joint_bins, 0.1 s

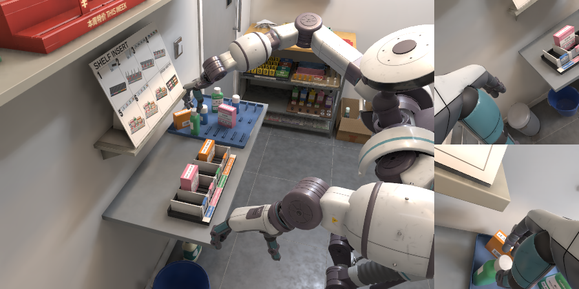R joints 143 39 -120 91 69 -65 83, 889 -234 160, 0 0 -100, 92 -40 0, 37, tips 22 29 153, 30 86 155, 6 87 154. L joints 77 129 -46 135 101 -42 21, 438 506 262, 0 0 -100, -100 0 0, 119, tips 22 14 152, 30 -130 154, 6 -130 154. Torso joints 394. Base. Camera 342 1014 972, 26 -75 -61, -95 -33 0

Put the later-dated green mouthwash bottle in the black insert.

127 128 128 129 127 128 129 65 128 124 129 128 129 129 128 127 129 128 128 128 128 128 128 128 255 128 128 128 128 128 128 128 128 128 128 128 128 128
